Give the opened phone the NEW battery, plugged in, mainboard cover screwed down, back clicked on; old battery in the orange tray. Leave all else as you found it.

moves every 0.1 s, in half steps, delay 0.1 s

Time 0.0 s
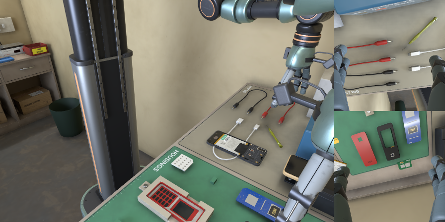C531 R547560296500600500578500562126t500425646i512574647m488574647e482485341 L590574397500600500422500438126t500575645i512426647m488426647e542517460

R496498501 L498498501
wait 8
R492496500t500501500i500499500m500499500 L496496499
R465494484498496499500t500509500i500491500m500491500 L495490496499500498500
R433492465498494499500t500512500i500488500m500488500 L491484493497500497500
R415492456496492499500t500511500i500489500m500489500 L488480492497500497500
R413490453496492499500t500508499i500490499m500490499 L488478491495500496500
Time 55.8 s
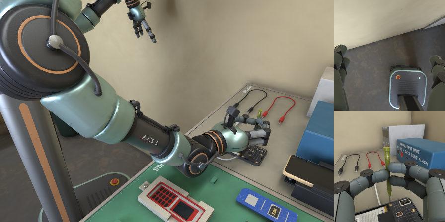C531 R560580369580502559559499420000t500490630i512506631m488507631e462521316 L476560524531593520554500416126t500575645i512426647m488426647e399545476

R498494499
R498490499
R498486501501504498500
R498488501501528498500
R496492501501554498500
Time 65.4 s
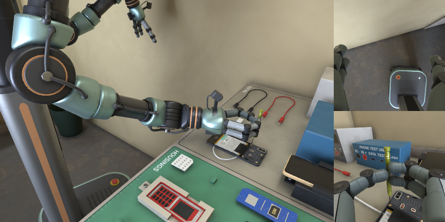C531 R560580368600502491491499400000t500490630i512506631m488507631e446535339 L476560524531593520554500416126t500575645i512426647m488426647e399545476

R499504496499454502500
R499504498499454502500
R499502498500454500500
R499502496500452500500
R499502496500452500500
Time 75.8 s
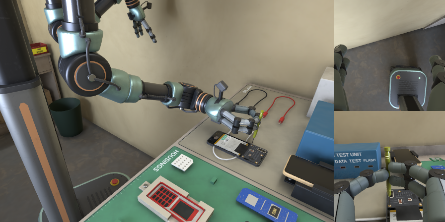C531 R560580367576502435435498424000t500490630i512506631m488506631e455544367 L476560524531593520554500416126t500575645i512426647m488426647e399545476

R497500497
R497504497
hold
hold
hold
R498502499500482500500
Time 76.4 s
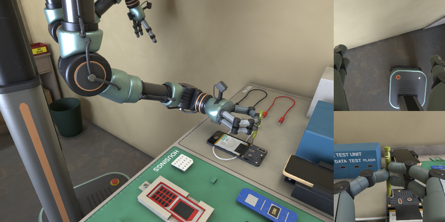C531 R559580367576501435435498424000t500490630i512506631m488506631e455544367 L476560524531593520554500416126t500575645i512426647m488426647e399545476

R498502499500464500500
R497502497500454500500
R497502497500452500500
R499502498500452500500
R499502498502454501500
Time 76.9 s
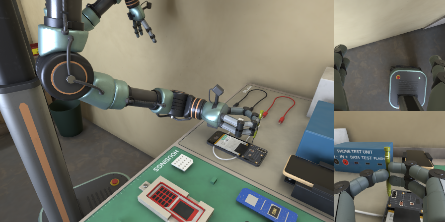C531 R560580368591501459459498409000t500490630i512506631m488506631e448541355 L476560524531593520554500416126t500575645i512426647m488426647e399545476

R497504497501454502500
R497504497499454502500
R499504496500454500500
R499504496500454500500
R499504496499452502500
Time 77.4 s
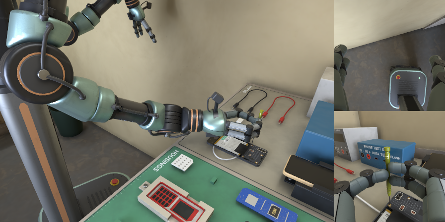C531 R560580368600501498498498400000t500490630i512506631m488507631e447534335 L476560524531593520554500416126t500575645i512426647m488426647e399545476

R499504498499454502500
R499504496500454500500
R499502496500454500500
R499502498499454502500
R501502498499454502500
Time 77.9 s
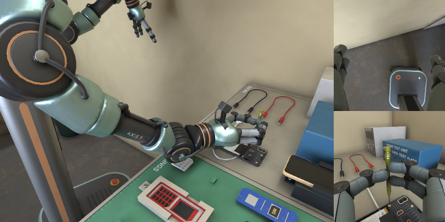C531 R560580368592501538538498408000t500490630i512506631m488506631e455525320 L476560524531593520554500416126t500575645i512426647m488426647e399545476

R501502498500452500500
R501502498500456500500
R501498498499472502500
R500494500
R498490501
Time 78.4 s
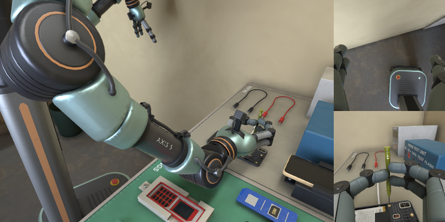C531 R560580369573501569569498427000t500490630i512507631m488506631e466521315 L476560524531593520554500416126t500575645i512426647m488426647e399545476

R498486501500504500500
R498488499501528498500
R496492501501554498500
R493496502500570500500
R493498504500570500500
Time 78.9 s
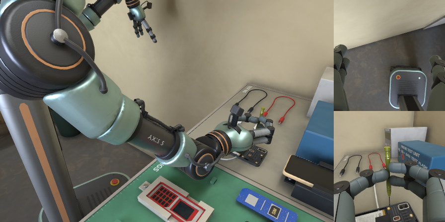C531 R561578368584501554554498416000t500490630i512506631m488506631e461520315 L476560524531593521554500416126t500575645i512426647m488426647e399545476

R495498505498570499500
R497498503498574499500
R499498502500586500500
R501500502500600500500
R501502504499606502500
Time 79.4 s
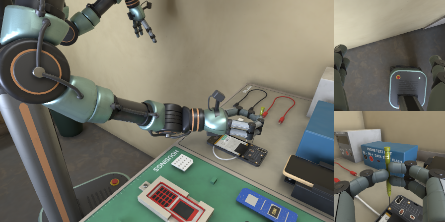C531 R560578367600500491491499400000t500490630i512506631m488506631e446535338 L476560524531593521554500416126t500575645i512426647m488426647e399545476

R498502506499602502500
R499502504499586502500
R499502502499560502500
R499500498500534500500
hold
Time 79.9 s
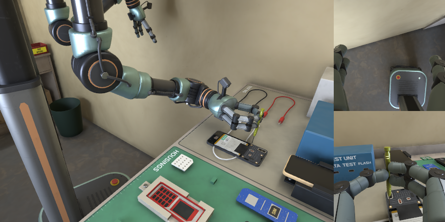C531 R559579367564501423423498436000t500490630i512506631m488506631e461545373 L476560524531593520554500416126t500575645i512426647m488426647e399545476

hold
R499496498500500500500
hold
hold
R500500500
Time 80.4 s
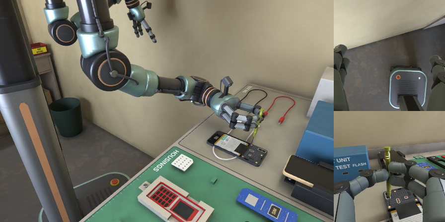C531 R559579367558502419419498442000t500490630i512506631m488506631e464545375 L476560524531593520554500416126t500575645i512426647m488426647e399545476

R498502499
R498504499
R499504498
R499504498
R498504499
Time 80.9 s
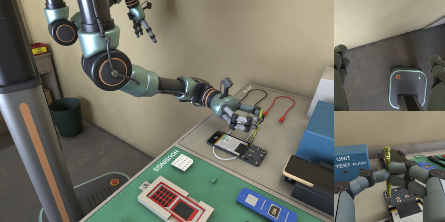C531 R559580367558501419419498442000t500490630i512506631m488506631e465545375 L476560524531593520554500416126t500575645i512426647m488426647e399545476

R498504499
R498502499
hold
hold
R498502499500482500500
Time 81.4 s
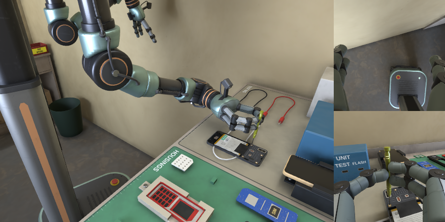C531 R559580367558501419419498442000t500490630i512506631m488507631e465545375 L476560524531593520554500416126t500575645i512426647m488426647e399545476

R496502499500464500500
R495502496500454500500
R495502496500452500500
R497502497500454500500
R499502498500454500500
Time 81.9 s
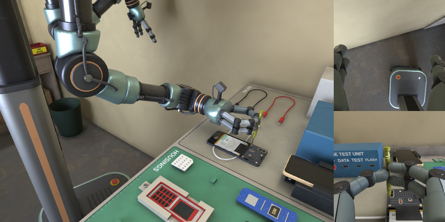C531 R559580367581501442442498419000t500490630i512506631m488506631e454544365 L476560524531593520554500416126t500575645i512426647m488426647e399545476

R497502497500454500500
R497502495500452500500
R497504495500454500500
R497504495499454502500
R497504497499454502500
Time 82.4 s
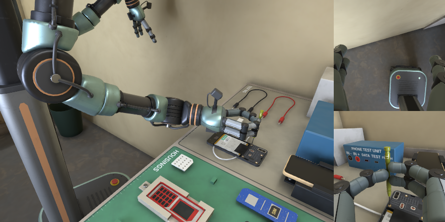C531 R560580368598500478478498402000t500490630i512506631m488507631e446539347 L476560524531593520554500416126t500575645i512426647m488426647e399545476

R499504496499454502500
R499504496502452501500
R499504496502452501500
R499504496499452502500
R499504496499454502500
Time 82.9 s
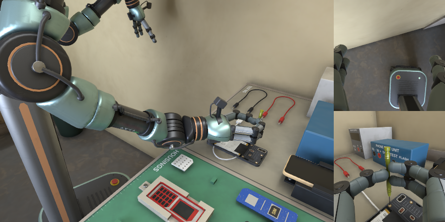C531 R560580368598501519519498402000t500490630i512506631m488507631e449530328 L476560524531593520554500416126t500575645i512426647m488426647e399545476

R499504498500454500500
R499504498500454500500
R499504498498454499500
R501504496498454501500
R501504496499454502500
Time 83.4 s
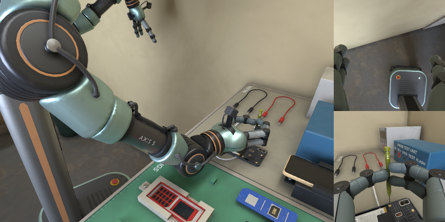C531 R560580369583500556556497417000t500490630i512506631m488507631e460523317 L476560524531593520554500416126t500575645i512426647m488426647e399545476

R499504496499454502500
R501502498500454500500
R501502498500456500500
R501498498499472502500
R500496500498488501500
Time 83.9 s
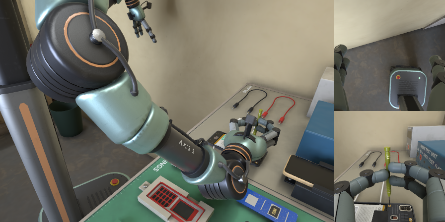C531 R560580369555500583583498445000t500490630i512507631m488506631e473522317 L476560524531593520554500416126t500575645i512426647m488426647e399545476

R498490501
R498486501501504498500
R498486501501528498500
R496492501501556498500
R491496502500572500500
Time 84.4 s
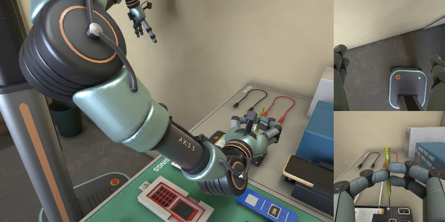C531 R561578369564501577577498436000t500490630i512506631m488506631e472520315 L476560524531593521554500416126t500575645i512426647m488426647e399545476

R491498502500572500500
R493498502500572500500
R498498501500572500500
R498500501499574502500
R497500503500578500500
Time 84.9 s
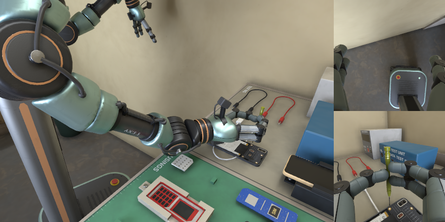C531 R560578368597500523523498403000t500490630i512506631m488506631e453525322 L476560524531593521554500416126t500575645i512426647m488426647e399545476

R497498503498578499500
R499498502498584501500
R499502502499590502500
R499504504499578502500
R499502504499554502500
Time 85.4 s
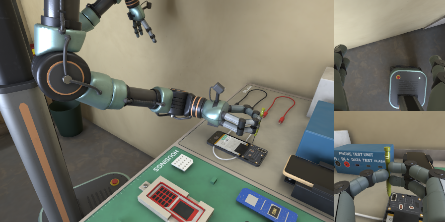C531 R560579367587501451451498413000t500490630i512506631m488506631e448541355 L476560524531593520554500416126t500575645i512426647m488426647e399545476

R498500499500530500500
hold
hold
hold
R500500500
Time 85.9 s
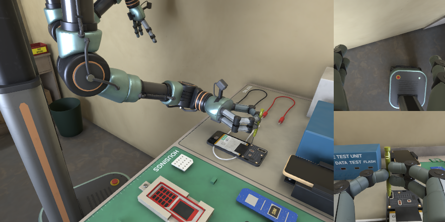C531 R559579367576501435435498424000t500490630i512506631m488506631e454544366 L476560524531593520554500416126t500575645i512426647m488426647e399545476

R500504500
R501504498
R499502498
R499504498
R498504499
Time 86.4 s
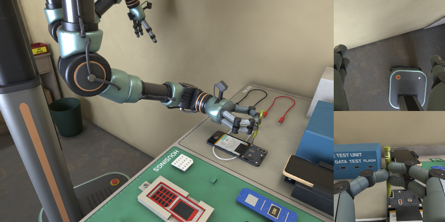C531 R560580367576501436436498424000t500490630i512506631m488506631e455544366 L476560524531593520554500416126t500575645i512426647m488426647e399545476

hold
R498502499
hold
hold
R498502499500484500500
R496502499500468500500
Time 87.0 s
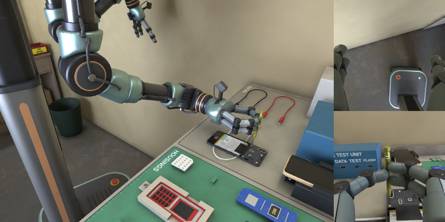C531 R560580367577501436436498423000t500490630i512506631m488507631e455544367 L476560524531593520554500416126t500575645i512426647m488426647e399545476

R495502496500458500500
R497502497500458500500
R499502498500458500500
R499502498500458500500
R497502497499458502500
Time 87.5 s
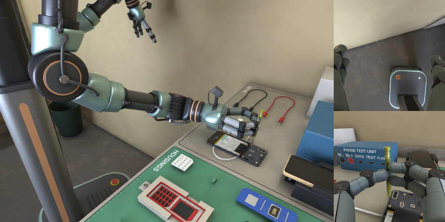C531 R560580368594500466466498406000t500490630i512506631m488507631e447541353 L476560524531593520554500416126t500575645i512426647m488426647e399545476

R497502495501456502500
R499502496502458501500
R499502496500460500500
R499498498500474500500
R498494499
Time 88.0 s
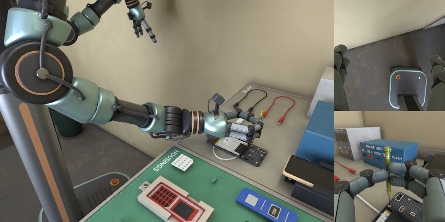C531 R560580368600501501501498400000t500490630i512507631m488506631e447533335 L476560524531593520554500416126t500575645i512426647m488426647e399545476

R498490501
R498488499498502499500
R498488499498522499500
R499492502501544498500
R498496506501560498500
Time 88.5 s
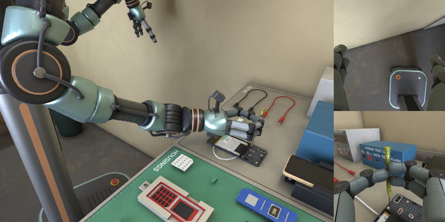C531 R560578367600501493493498400000t500490630i512506631m488506631e446533334 L476560524531593521554500416126t500575645i512426647m488426647e399545476

R499498504500566500500
R499500504499572502500
R499500504499570502500
R499500504502564501500
R499500502502556501500
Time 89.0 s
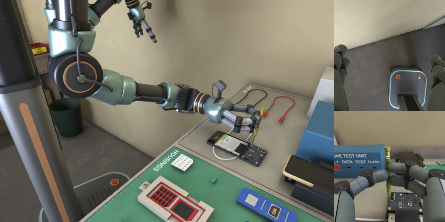C531 R560578367578501438438497422000t500490630i512506631m488506631e451543362 L476560524531593520554500416126t500575645i512426647m488426647e399545476

R498500499500542500500
R498500499500528500500
R498500499500514500500
hold
R499498498
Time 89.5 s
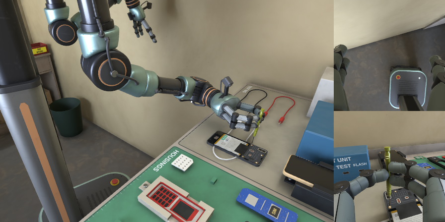C531 R559579367559501419419497441000t500490630i512506631m488506631e464545375 L476560524531593520554500416126t500575645i512426647m488426647e399545476

hold
hold
hold
R489498487501482498500
R477496471501462498500
R465496455500446500500
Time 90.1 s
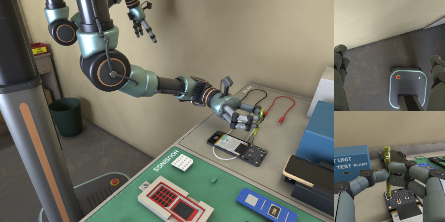C531 R559579367562501422422498438000t500490630i512506631m488506631e462545373 L476560524531593520554500416126t500575645i512426647m488426647e399545476

R461494452500438500500
R466496457498442499500
R473498463498450499500
R485500479500472500500
R494504492500490500500
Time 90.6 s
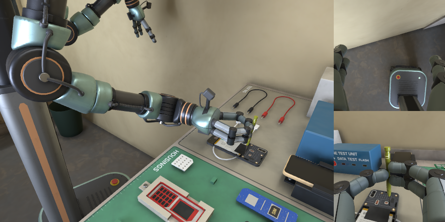C531 R551578357591501459459497409000t500490630i512506631m488506631e441536344 L476560524531593520554500416126t500575645i512426647m488426647e399545476

R498502499
hold
hold
hold
hold
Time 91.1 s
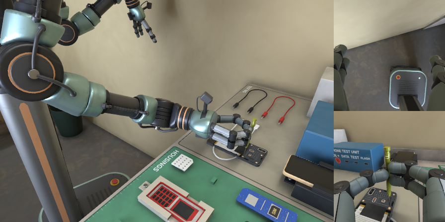C531 R551579356593501464464497407000t500490630i512506631m488506631e440535341 L476560524531593520554500416126t500575645i512426647m488426647e399545476

hold
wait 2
R496500499t500516490m500481483
hold
R498498499
hold
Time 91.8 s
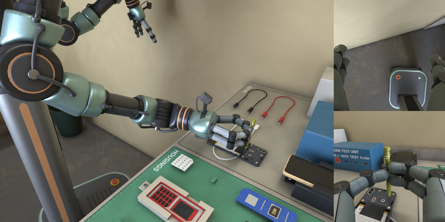C531 R550579356593501463463497407000t500490630i512506631m488506631e440535341 L476560524531593520554500416126t500575645i512426647m488426647e399545476

R498500501
R496502501
R496504501
R498504499
R500504500
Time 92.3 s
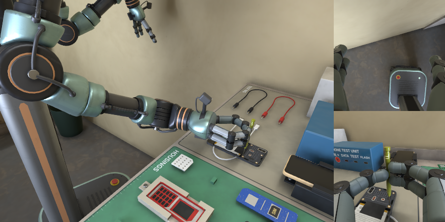C531 R550580356593501463463497407000t500490630i512506631m488506631e440535342 L476560524531593520554500416126t500575645i512426647m488426647e399545476

R500506500
R498504499
hold
hold
hold
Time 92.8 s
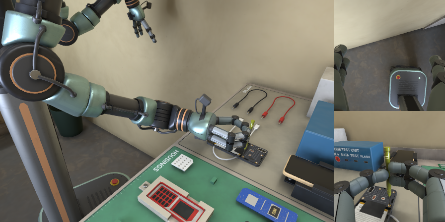C531 R550580356593500463463497407000t500490630i512506631m488507631e440535342 L476560524531593520554500416126t500575645i512426647m488426647e399545476

R498500499
R498496499
hold
hold
R500502500
R500506500
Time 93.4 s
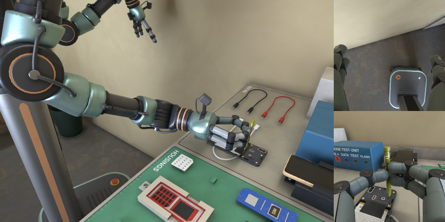C531 R550580356593501463463497407000t500490630i512506631m488506631e440535342 L476560524531593520554500416126t500575645i512426647m488426647e399545476

hold
hold
R497504497502480501500
R497504497502462501500
R495504496500454500500
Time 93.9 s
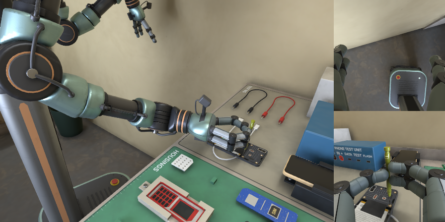C531 R550580356596501472472498404000t500490630i512506631m488507631e440534340 L476560524531593520554500416126t500575645i512426647m488426647e399545476

R497506495500454500500
R499506496499452502500
R499504498499452502500
R499504498499452502500
R499504496499452502500
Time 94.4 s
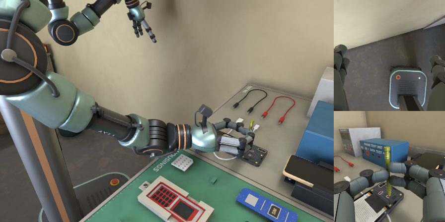C531 R550580357599500512512498401000t500490630i512506631m488507631e444524323 L476560524531593520554500416126t500575645i512426647m488426647e399545476

R499504496499452502500
R499504496499452502500
R499504498499452502500
R499504498500454500500
R499504496500452500500
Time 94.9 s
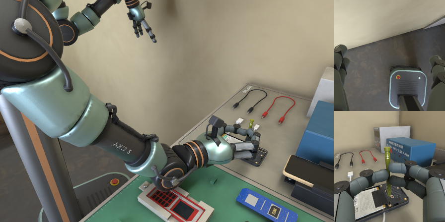C531 R550580357586501552552498414000t500490630i512506631m488507631e455516312 L476560524531593520554500416126t500575645i512426647m488426647e399545476

R499504496499452502500
R501504498499454502500
R501504498499454502500
R501504498498452499500
R501502498498456499500
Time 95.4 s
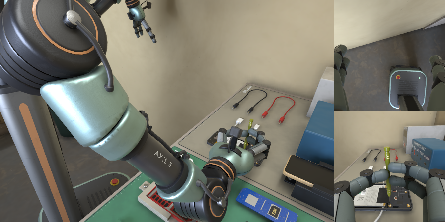C531 R550580358557500582582498443000t500490630i512506631m488507631e468516312 L476560524531593520554500416126t500575645i512426647m488426647e399545476

R500500500499470502500
R500494500
R498490499
R498486501500506500500
R498488501501534498500
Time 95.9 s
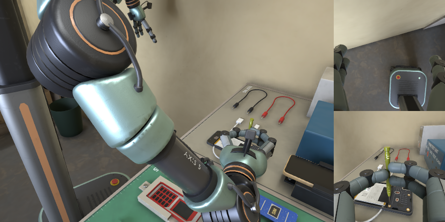C531 R550579358543501590590498457000t500490630i512506631m488507631e476518314 L476560524531593520554500416126t500575645i512426647m488426647e399545476

R495492503501564498500
R489496501500580500500
R489496501500584500500
R493498502500586500500
R495500503500586500500
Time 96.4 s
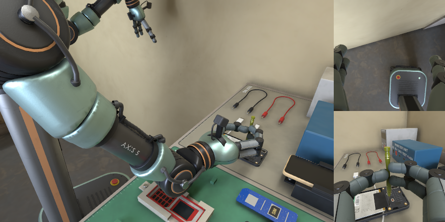C531 R551578357586500550550498414000t500490630i512506631m488507631e458514309 L476560524531593521554500416126t500575645i512426647m488426647e399545476

R497500503499586502500
R499498504499586502500
R499500502498590499500
R499502502498590499500
R497504503499574502500
